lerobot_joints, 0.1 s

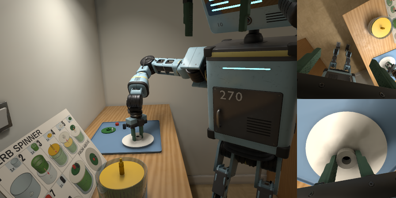R joints 52 98 -76 123 77 -60 126, 244 -483 27, 0 0 -100, -99 12 0, 40. L joints 142 -10 -118 25 -41 115 -145, 486 30 530, 1 0 -100, 0 -100 0, 110. Torso joints 512. Base. Camera 915 214 493, -72 -65 -25, -66 75 -5
{"right_j1.pos": 52.4, "right_j2.pos": 98.5, "right_j3.pos": -75.9, "right_j4.pos": 123.1, "right_j5.pos": 77.1, "right_j6.pos": -60.0, "right_j7.pos": 125.5, "right_grip.pos": 36, "left_j1.pos": 142.1, "left_j2.pos": -9.9, "left_j3.pos": -117.9, "left_j4.pos": 24.8, "left_j5.pos": -40.8, "left_j6.pos": 114.9, "left_j7.pos": -144.9, "left_grip.pos": 100, "t1.pos": 512.5, "forward.pos": 0.0, "left.pos": 0.0, "turn_left.pos": 0.0}

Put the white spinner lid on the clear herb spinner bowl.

{"right_j1.pos": 53.6, "right_j2.pos": 100.6, "right_j3.pos": -73.6, "right_j4.pos": 124.9, "right_j5.pos": 79.7, "right_j6.pos": -62.6, "right_j7.pos": 124.6, "right_grip.pos": 27, "left_j1.pos": 142.1, "left_j2.pos": -9.7, "left_j3.pos": -117.9, "left_j4.pos": 25.1, "left_j5.pos": -40.8, "left_j6.pos": 114.8, "left_j7.pos": -144.8, "left_grip.pos": 100, "t1.pos": 512.6, "forward.pos": 0.0, "left.pos": 0.3, "turn_left.pos": 0.0}
